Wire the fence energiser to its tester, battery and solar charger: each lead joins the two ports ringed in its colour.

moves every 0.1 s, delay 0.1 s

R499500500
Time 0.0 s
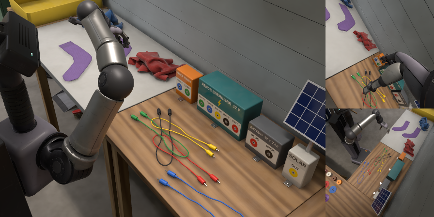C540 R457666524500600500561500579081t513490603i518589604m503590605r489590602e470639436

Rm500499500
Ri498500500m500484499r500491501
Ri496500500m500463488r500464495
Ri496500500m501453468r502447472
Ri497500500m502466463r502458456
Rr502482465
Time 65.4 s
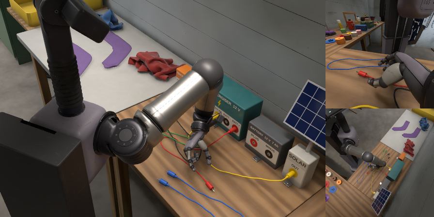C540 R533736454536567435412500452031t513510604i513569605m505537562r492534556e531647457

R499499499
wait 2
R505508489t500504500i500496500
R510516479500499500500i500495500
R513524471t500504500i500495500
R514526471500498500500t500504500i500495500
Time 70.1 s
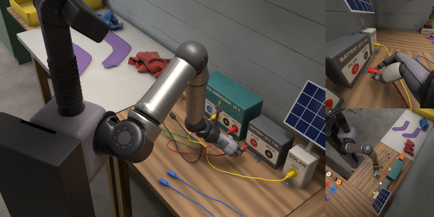C540 R570735472564567537551500414006t514525605i515547607m506538553r492536547e519636461

Rt501514496i500486495
Rt503514496
hold
hold
hold
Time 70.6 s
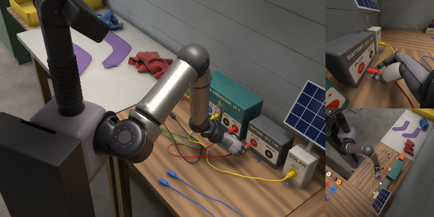C540 R573736475563567538552500415006t513525605i514548607m506538553r492536547e521638462

hold
R502499502
R505499503501500499500
R507500504
R507499504
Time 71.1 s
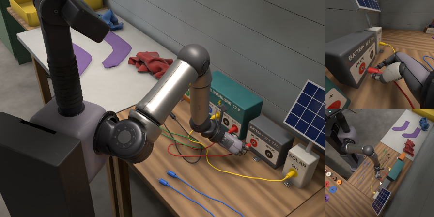C540 R574736475564567539552500415006t514525605i514548607m506538553r492536547e521638461

R505499504
R503499503
R502499502
hold
Rt504515496i502484494
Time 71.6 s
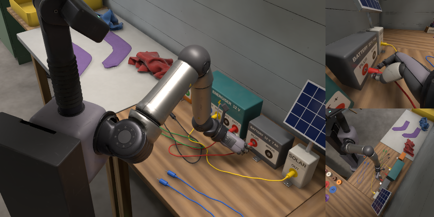C540 R576736476564566539552500415006t513525605i514548607m506538553r492536547e522639462

Rt505517494i502482492
Rt505520493i502479491
Rt504522492i501478489
Rt505524491i502476488
Rt505527489i504474487
